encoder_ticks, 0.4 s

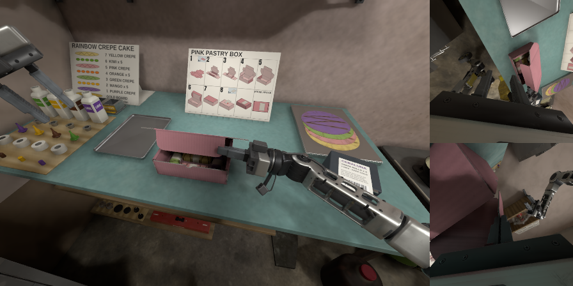R joints 44 31 -63 89 -27 39 -79, 447 56 125, 4 99 10, -94 0 35, 2. L joints 135 88 -103 110 -66 104 -99, 341 373 280, 17 -26 -95, 76 -58 30, 39. Torso joints 358. Base. Camera 122 16 439, 74 14 -66, 18 -98 0
2546,2396,1328,3059,1738,2494,1149,2,3589,3047,881,3305,1292,3230,924,39,358,0,0,2048

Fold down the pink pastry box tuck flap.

2599,2429,1273,3107,1791,2425,1357,0,3589,3047,881,3305,1292,3230,923,39,358,0,0,2048
